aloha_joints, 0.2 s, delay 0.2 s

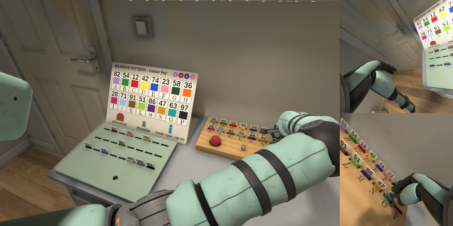R joints 38 110 -67 76 123 -18 13, 438 -720 58, 8 -4 -100, 84 -53 8, 0, tips 12 36 104, 20 44 105, 4 44 105. L joints 148 70 -94 121 -115 103 -123, 447 123 344, 0 1 -100, -98 -19 0, 81, tips 13 10 103, 18 -89 104, 3 -90 105. Torso joints 163. Base. Camera -72 -242 639, 80 -12 -59, -18 -98 -5
[2.589, 1.224, -1.646, 2.114, -2.003, 1.799, -2.141, 1.00, 0.013, 0.010, 0.103, 0.018, -0.089, 0.104, 0.003, -0.090, 0.105, 0.656, 1.916, -1.167, 1.323, 2.141, -0.308, 0.223, 0.00, 0.012, 0.036, 0.104, 0.020, 0.044, 0.105, 0.004, 0.044, 0.105, 0.163, 0.000, 0.000, 0.000]

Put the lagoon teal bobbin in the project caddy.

[2.589, 1.224, -1.646, 2.114, -2.003, 1.799, -2.141, 1.00, 0.013, 0.010, 0.103, 0.018, -0.089, 0.104, 0.003, -0.090, 0.105, 0.657, 1.911, -1.167, 1.320, 2.132, -0.307, 0.231, 0.00, 0.012, 0.040, 0.102, 0.019, 0.042, 0.104, 0.004, 0.042, 0.104, 0.163, 0.000, 0.000, 0.000]
